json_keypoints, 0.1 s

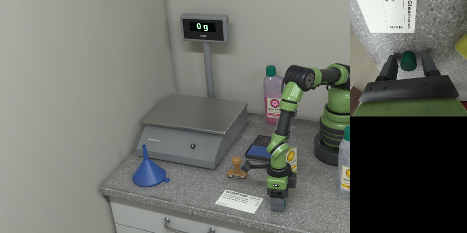R 311 156 20, -1 0 -100, -62 -79 1, 56. Camera 895 1285 1010, -23 -85 -47, -94 32 -12
{"arm": {"points": [312.2, 155.9, 140.2, 334.7, 185.4, 19.9, 287.9, 125.6, 20.5]}}

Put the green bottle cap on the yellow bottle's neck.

{"arm": {"points": [312.3, 156.3, 138.3, 335.1, 185.9, 18.1, 288.2, 126.1, 18.5]}}
